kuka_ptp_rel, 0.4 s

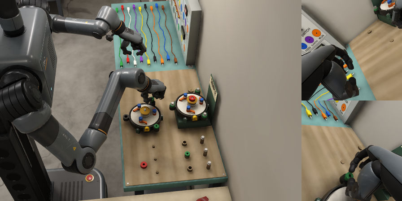R joints 23 13 -53 107 6 -76 34, 489 77 57, 0 0 -100, 86 51 0, 5, tips 16 29 108, 25 57 110, 6 45 64, -14 43 57. L joints -21 49 -4 142 24 -73 36, 425 300 117, 0 0 -100, -100 -1 0, 9, tips 17 -28 108, 25 -64 109, 6 -44 75, -13 -40 66. Torso joints 725. Base. Camera 367 -922 1148, 7 67 -74, 99 -10 1

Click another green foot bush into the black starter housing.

R: PTP_REL {A1 0.20, A2 -0.12, A3 0.10, A4 -0.52, A5 0.14, A6 0.31, A7 -0.08}
R: GRIP(0.0)
L: PTP_REL {A1 0.09, A2 0.00, A3 -0.09, A4 0.00, A5 -0.06, A6 -0.07, A7 0.06}
L: GRIP(8.5)
